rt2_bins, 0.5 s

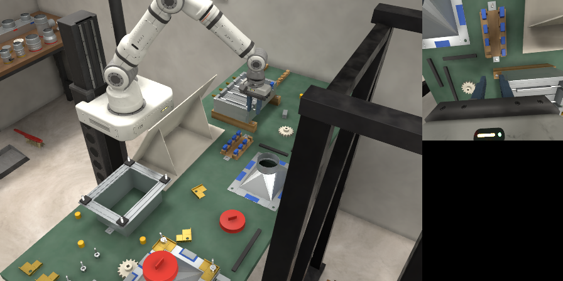R 559 221 135, 0 0 -100, -100 -3 0, 29. Base. Camera 1162 -928 1051, -44 63 -64, 82 57 -1

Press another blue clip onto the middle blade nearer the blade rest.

0 138 71 84 129 128 130 188 128 128 128
